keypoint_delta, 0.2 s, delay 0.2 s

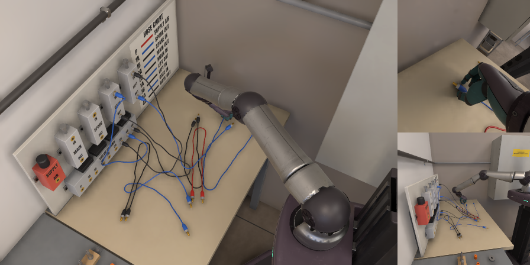R 108 1265 1032, 6 98 20, 96 0 -27, 11, tips 15 29 124, 15 66 126, 7 44 74, -10 40 66, -22 40 59. Base. Camera 1280, 0 80 59, 100 0 0

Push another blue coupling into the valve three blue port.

R500502500511499497489499504t500508501i501489500m500500500r500500500l500500499 B500500500
